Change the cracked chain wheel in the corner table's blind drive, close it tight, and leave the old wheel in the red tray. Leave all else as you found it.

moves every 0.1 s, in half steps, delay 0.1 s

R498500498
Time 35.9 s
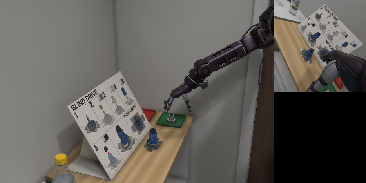C521 R542634537500600500400500501081t513490603i518589604m503590605r489590602l476588586e623558536

hold
Ri501500500r500491501l500498501
Rm501500500r500464495l502480506
Ri502500500m502500500r502446473l505455497
Rr502456456l506448473
Rl504466460
hold
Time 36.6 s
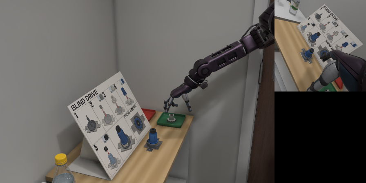C521 R542634537500600500400500501081t513490603i520589604m505590605r491534569l482535574e623558536

Rl500500488
Rr500500498l501500497
R500494498r500500498l501500498
R500480498e500480500
R498462498r500500498l500500499e498462500
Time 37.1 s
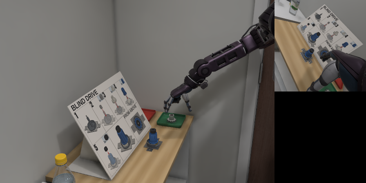C521 R542633537500600500400500501081t513489603i520589604m505590605r491533558l483532551e623556536

R499450496l500500499e498450502
R501446496e500448502
R500450498l500501499e500450502
R498460498r500501499e498456502
R498474498e494468499
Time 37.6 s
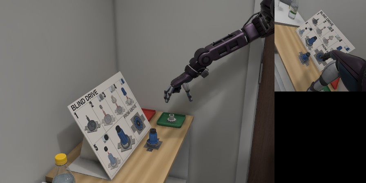C521 R542620537500600500400500501081t513489603i520589604m505590605r491533556l482533550e623543536

Re496484499
hold
hold
hold
hold
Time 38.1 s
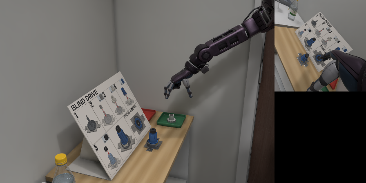C521 R542618537500600500400500501081t513489603i520589604m505590605r491534556l482533550e623542536

R498498475
R496496451
R492494428
R491494409
R490496403
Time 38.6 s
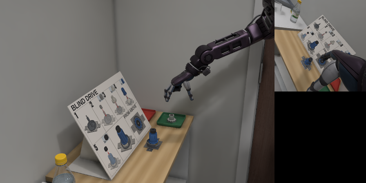C521 R541618523500600500400500501081t513489603i520589604m505590605r491534556l482533550e626551531

R490496405
R491496421
R494496440
R496498467
hold
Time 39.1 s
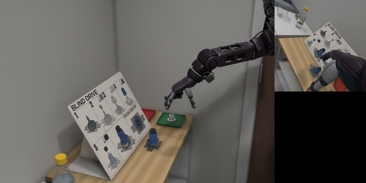C521 R539617506500600500400500501081t513489603i520589604m505590605r491534556l482533550e626562523

R500500498
hold
B500499501
B501494508
R498500498 B504484521
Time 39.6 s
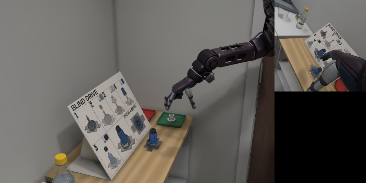C521 R539616505500600500400500500081t513489603i520589604m505590605r491534556l482533550e625562524

B507472535
B509462548
B511455557
B513451562
B514450564
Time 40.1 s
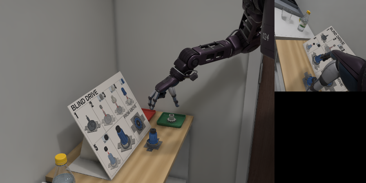C521 R519617511500600500402500481081t513489603i520589604m505590605r491534556l482533550e601562544

B513452562
B511457555
B509464546
B506474533
B503486519
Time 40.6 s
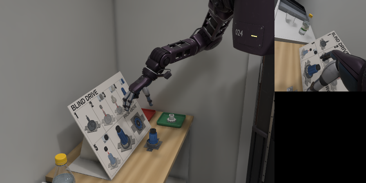C521 R498617511501600500407500463081t513489603i520589604m505590605r491534556l482533550e572562559

hold
hold
hold
hold
hold
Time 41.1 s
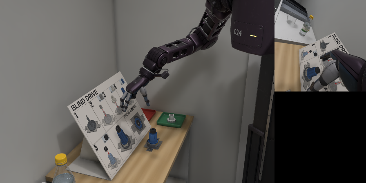C521 R498617510500600500408500462081t513489603i520589604m505590605r491534556l482533550e571562560

hold
hold
hold
hold
hold
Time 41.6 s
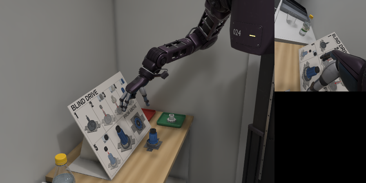C521 R497617510500600500408500462081t513489603i520589604m505590605r491534556l482533550e571562560

R502504500500508500500t500504501i500495501m500495500
R506510503500518500500t500512501i500485501m500488500
R509514506500528500500t500511501m500488500
R513516508500534500500t500510500i500493500m500493500
R513518508502536500500t500506500r500500499
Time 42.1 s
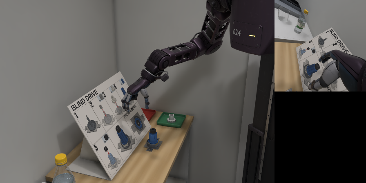C521 R500620512500600499401500483062t513502604i520575605m505578605r491534556l482533550e577568554

R513520508502538500500i500499500m500496500r500500499
R513522508500538500500t500504500i500497500m500497500
R513522508500536500500t500501500i500498500m500497500r500500501
R512520510502536500500t500504500i500499500r500500501
R512520510502538500500t500499500
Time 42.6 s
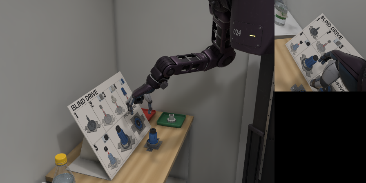C521 R503625515500600500401500514055t513506605i520573605m505574605r492534556l482533550e587578541

R513520508500538500500
R511520508500536500500
R511520508502536498500
R513520508502538498500e508518455
R513520508500538500500e502510474
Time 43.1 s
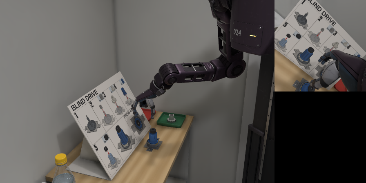C521 R506630518500600500412500548056t513505605i520573605m505574605r492534556l482533550e592584527

R512520510500538500500e499508480
R512520510500538500500e499512467
R511518508502536500500
R513520508502536500500
R513520508500538500500
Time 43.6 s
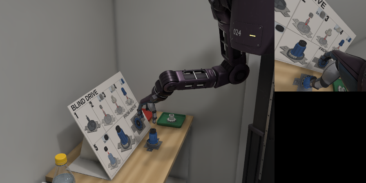C521 R510636521500600500437500577056t513505605i520573605m505574605r492534556l482533550e592587518

R513520508500538498500
R511520508500536498500
R511518508502536500500
R511516508502534500500
R509514506500526500500
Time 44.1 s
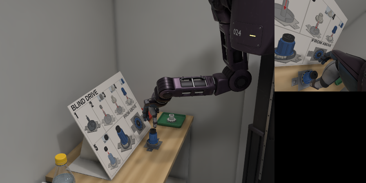C521 R513641524500600500463500593056t513505605i520573605m505574605r492534556l482533550e590590507

R505508505500516500500
R504504503500508500500
hold
hold
hold
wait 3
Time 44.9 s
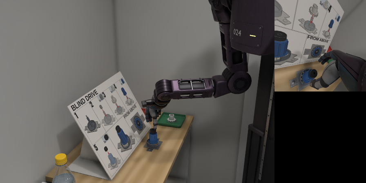C521 R513642525500600499470501595056t513505605i520573605m505574605r492534556l482533550e589591505

hold
hold
R499498496
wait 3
R500506498t500505500i500496500m500495500
R502512498502498500500e501500508
R504520499i500495500m500495500e500500510
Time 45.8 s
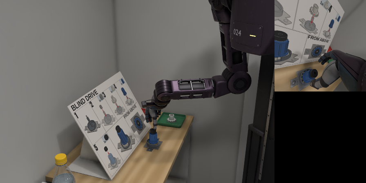C521 R514644525500600500469500595048t513509605i520570605m505570605r492534556l482533550e589591505

R504524499500496498500t500504500i500495500m500495500
R502522498t500504500i500495500m500495500
R502520498500496500500t500504500i500495500m500495500
R502516498t500504500i500495500m500495500
R502512498502498500500t500504500i500495500m500495500
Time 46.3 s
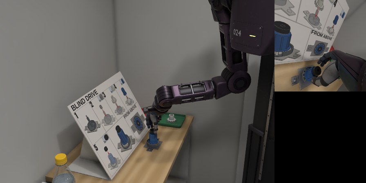C521 R514649525500600500467500594036t513514605i520562605m505563605r492534556l482533550e589591506

R500506498502498500500t500504500i500495500m500495500
R500502498500496500500t500504500i500494500m500495500
Rt500504500i500494500m500495500
R500500498500498500500t500504500i500494500m500495500
R498500498500498500500t500505500i500499500m500497500e500498512
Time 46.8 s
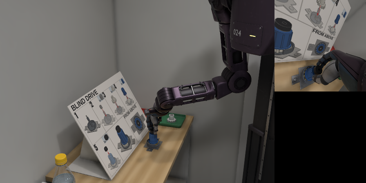C521 R514650525500600500465500594024t513519605i520556606m505557606r492534556l482533550e589590507

R499500496500496500500t500505500m500500499e501496520
R501500496500488500500t500505500
R500498498500480500500t500503500
R500498498500472500500t500508498i499493499m500494499r500500499
R500500498500464500500t501516495i499488497m500489497r500500497l500500498
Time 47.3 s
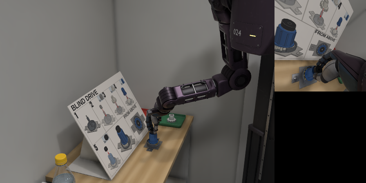C521 R515650525500600501452500588021t514523605i520556606m505557605r492534556l482533550e591589513

R498500498500458500500t501523491i498485495m500486495e512478571
R498498498500452500500m500488495l501500498e506470586
R498498498500442500500t499523491i498486495m500487495r500500498l501501498
R498498498500430500500t497523491r500500498e500454595
R499498496500412502500m500489496r500500498l500500498
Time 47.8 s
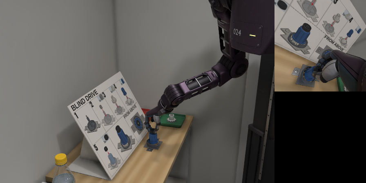C521 R514650525500600501416499554016t519525604i520553605m505554605r492534552l483534547e593581534

R499498496498400500500t493522491r500500498l500500498
R499498496498394500500
R499498496498392500500t492522491i498489496r500500498l500500498
R498500498500394500500
R496500497500394500500t498524491i499492498m499488495r500501498l500501499
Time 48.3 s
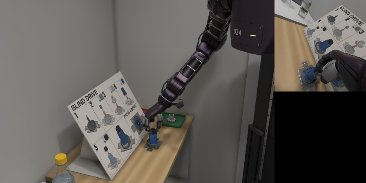C521 R515650524499600500408499461017t512523604i519550604m505555605r492533549l482534544e574560562

R494498499500394500500
R492498499500394500500
R492498499500394500500t502525491i499495498r500501499l500501499e385466484
R490496500500392500500e413490473
R492498499500394498500e436506469
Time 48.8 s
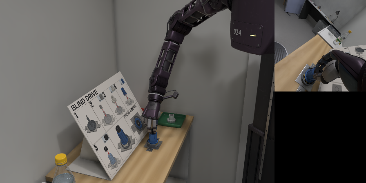C521 R515650525499600499492499400017t514523605i520551605m504554605r492535547l482535543e543547562

R490498496502394498500
R491498494502394500500i499492497r499501499
R491500492500392500500
R491500490500392500500
R494498489502392502500
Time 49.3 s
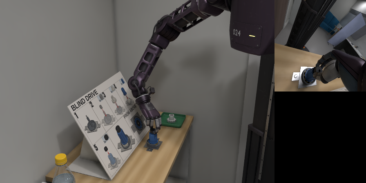C521 R515650526501600499572499430016t514524604i521551605m504554605r491536547l482536543e531552553

R494498489502392502500
R494500489500394502500e461508457
R496498487500392502500t497524491m501488495
R496498485500390502500e464500461
R496500485500392500500e460492461
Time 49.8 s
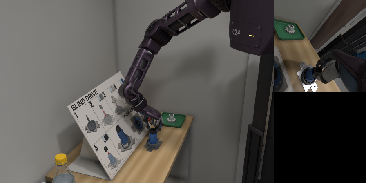C521 R515650526501600500595499531016t514524605i521551605m506554605r491536547l482536543e522553543

R498498487500392502500e456486460
R500498488500390502500e462484463
R500498488500390502500e474490471
R502498488500392500500e485498481
R504500490498394500500e492500488
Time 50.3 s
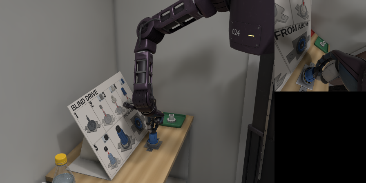C521 R514650526501600501535498594017t513524605i521551605m506555606r491536547l482536543e514550536

R504500490498392502500e495498495
R503498492498394502500e503500505
R503498492498408500500e507500509
R505498495498428500500
R505498495498458502500
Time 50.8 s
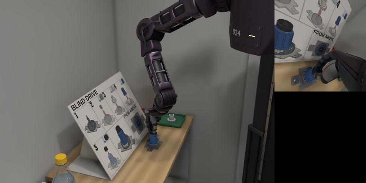C521 R514650525501600501452499588017t513524605i521551605m506555606r491536547l482536543e514550536

hold
hold
hold
R504498501500500500500
hold
hold
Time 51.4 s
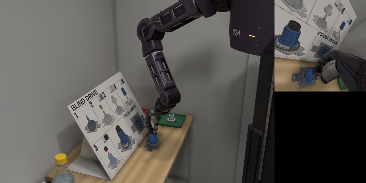C521 R514650525501600502447499585017t513523605i521551605m506555605r491536547l482536543e514550537

Rt499525491i497493498
R502498498t499515495i498496499m499493497
R503500496498500502500t500503500i500499500m500499500
R503500496498502502500t500498500i501501500m500502500
Rt499497500i501504500m500504500
R503500492496512501500t498494499i500509499m500508499r500499501l500499501
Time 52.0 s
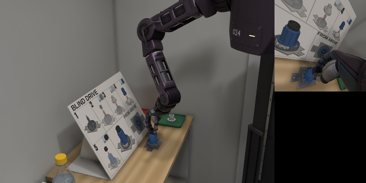C521 R514650526500600501448499585021t515520605i521552605m506555606r491536547l482536543e514550537

R501500492496536501500t497494499i500510500m500506500l501498502
R497500491498564502500t498496499i499507500r500500504l501497504
R497500491498586500500t499500500r500499504l500499504
R499500494498602500500r500499506
R501498496500608500500i499500500l500500501
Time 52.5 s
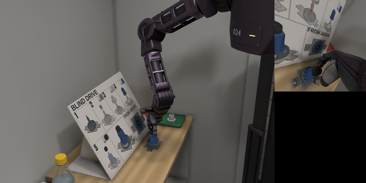C521 R515650525500600500498500600034t512515604i521562605m506562605r491534551l482533547e515551537

R501498496500608500500r500500504l501500501
R501498496500606500500l501500501
R500500498500608500500l500500501e506498511
R500500498498606500500l500500501
R500498498498606500500l500500501
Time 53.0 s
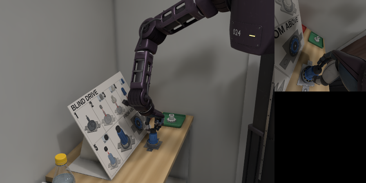C521 R514650525499600501584500555033t512516604i520562605m506562605r491534555l482533548e517551539

R502498498498606500500
R502498498500608500500l501500501
R502500500500608500500
R502500498498608500500
R502498498498606500500
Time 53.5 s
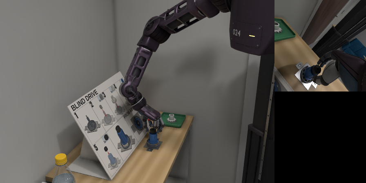C521 R514650524500600501591500459033t512516604i520562605m506562605r491534556l482533550e524551548

R502498500500606500500
R502500498500608502500
R502500498500608502500
R502498498498606502500
R503498496498602502500
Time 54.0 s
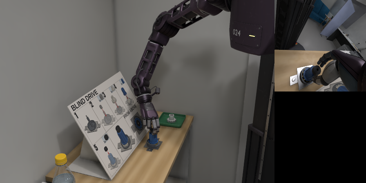C521 R514650525501600500514500401033t512516604i520562605m506562605r491534556l482533550e536546559

R504500499500586500500
R504500499500574500500
R503500494500570500500
R505502495500566500500
R505500497500566500500
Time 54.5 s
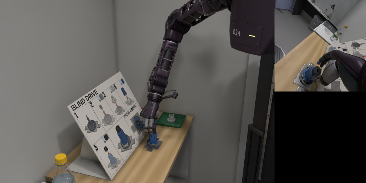C521 R514650524501600500442500419033t512516604i520562605m506562605r491534556l482533550e552549565

R505500497500570500500
R503500496502584502500
R500498498502598502500
R502498502502606500500
R502500500504608501500
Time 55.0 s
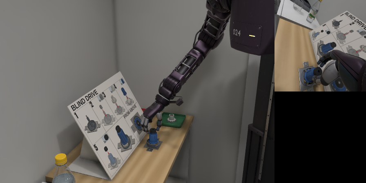C521 R514650525501600498400501493034t512516604i520562605m506562605r491534556l482533550e589571550

R503500496504608501500e565588335
R501502494502608498500e516562371
R497500495502610500500e480546405
R494498497504606501500e464542404
R495496495504592501500
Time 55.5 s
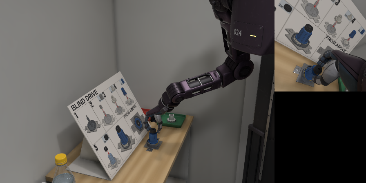C521 R515650526500600498440502580034t512516604i520562605m506562605r491534556l482533550e594587517

R497498491504570501500
R497498491502540500500
hold
hold
hold
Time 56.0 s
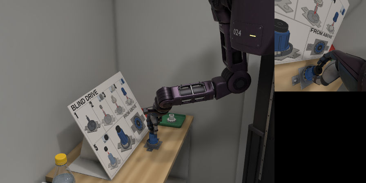C521 R515650525500600499470501595034t512516604i520562605m506562605r491534556l482533550e589590506

hold
hold
hold
hold
R498498498
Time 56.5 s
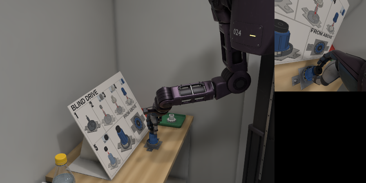C521 R514650525500600499470501595034t512516604i520562605m506562605r491534556l482533550e589590506

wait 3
R500500498t500505500i500496500m499494500
R500500498502498500500
R500500498502496498500t500505500i500496500m500494500
Rt500504500i500496500m500499500
R500500498500498500500t500504500i500496500
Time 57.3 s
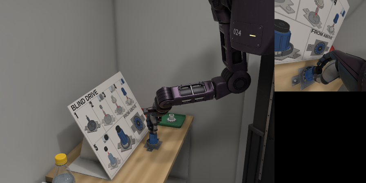C521 R514650525500600500468500595023t512522605i520558605m505558606r491534556l482533550e589590506

R500500498502494500500t500504500i500496500
R500500498502472500500t500499500e518492536
R500500498500444500500t501506498m500495498r500500499e530480576
R500500500500418500500t501513496i499495498m500492497r500500497l500500498e528460622
R500500500500400500500t501518494i499492497m500490496
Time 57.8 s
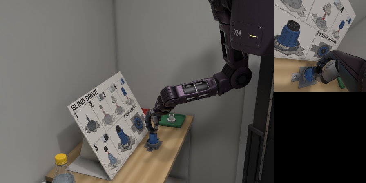C521 R514650525500600501428499569019t514523604i520554605m505556605r491534554l482533549e593586521

R500498500500394500500m500492497
R500498498498392500500t499518494r500500498l501500498
R498498498498392500500r500500498
R498498500498392500500r500500498l501500498
R496498497500392502500t498517495i499495499r500500498l500500498
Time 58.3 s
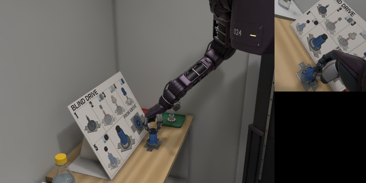C521 R515650524499600501403500477018t514524604i520553604m505555605r492534551l483533546e583566556

R497498495500394502500
R495498495498398500500r500500498l500500498
R494498497498402498500
R492496499500404500500
R492496499500404500500t500519494i500498500m500495499r500501498l500501499e406476480
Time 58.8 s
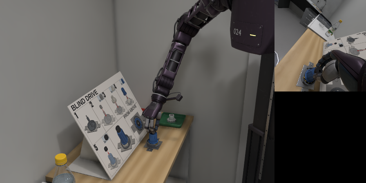C521 R515650525499600500460499408018t514522605i520552604m505554604r492534549l482533544e549548564

R492496499500400500500
R494498497500394498500
R493498495500390498500
R493498493502390500500t497518494i499495498m500494497r500501499l500501500
R493498493502390500500
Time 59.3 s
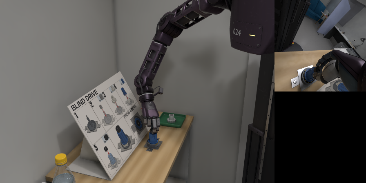C521 R515650525500600499545499411018t515524604i520553605m505555605r492535548l482534543e534549556

R495498491500390500500
R495498491500392500500
R495498491500392500500
R496498489502390500500t496518494m500493498r500501500
R498498489502390500500
